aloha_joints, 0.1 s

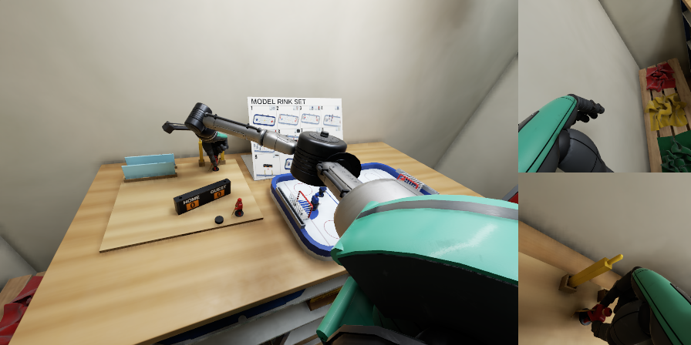R joints 87 46 -78 65 43 -82 63, 652 -423 53, -12 -13 -98, 70 -71 1, 8, tips 15 31 125, 15 65 126, 6 43 74, -10 40 66, -21 39 59. L joints -35 61 86 126 89 -97 7, 314 463 233, 0 0 -100, -100 0 0, 96, tips 15 12 123, 21 -106 124, 4 -106 125, -13 -107 122, -28 -104 102. Torso joints 229. Base. Head -46 29. Camera 127 -65 438, 54 -63 -56, -71 -70 10
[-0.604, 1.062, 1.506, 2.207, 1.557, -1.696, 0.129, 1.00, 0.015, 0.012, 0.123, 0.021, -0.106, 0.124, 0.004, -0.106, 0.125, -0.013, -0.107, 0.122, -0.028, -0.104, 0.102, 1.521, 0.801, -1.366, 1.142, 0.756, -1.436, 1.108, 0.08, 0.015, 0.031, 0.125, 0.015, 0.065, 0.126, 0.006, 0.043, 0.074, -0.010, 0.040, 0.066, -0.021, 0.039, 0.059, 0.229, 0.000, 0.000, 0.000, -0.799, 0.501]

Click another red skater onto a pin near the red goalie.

[-0.604, 1.061, 1.507, 2.207, 1.557, -1.696, 0.129, 1.00, 0.015, 0.012, 0.123, 0.021, -0.106, 0.124, 0.004, -0.106, 0.125, -0.013, -0.107, 0.122, -0.028, -0.104, 0.102, 1.527, 0.802, -1.362, 1.145, 0.758, -1.445, 1.102, 0.00, 0.017, 0.046, 0.120, 0.018, 0.051, 0.121, 0.006, 0.043, 0.071, -0.010, 0.040, 0.063, -0.021, 0.039, 0.057, 0.229, 0.000, 0.000, 0.000, -0.796, 0.500]
